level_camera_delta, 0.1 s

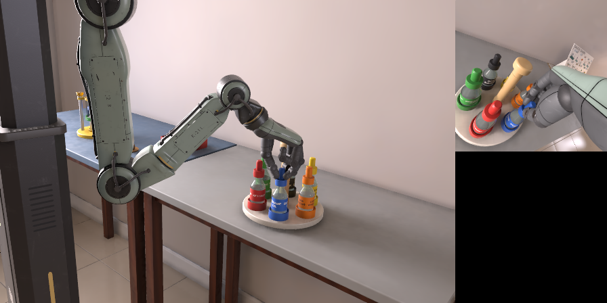R 154 412 1057, 8 100 4, 97 -9 21, 4, tips 21 44 148, 31 66 149, 8 67 149, -13 52 67. Base. Camera 561, 1 32 95, 100 -4 0

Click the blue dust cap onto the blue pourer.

R500496500500500502496t502523491i497488495m500488495r500500501 B500500500
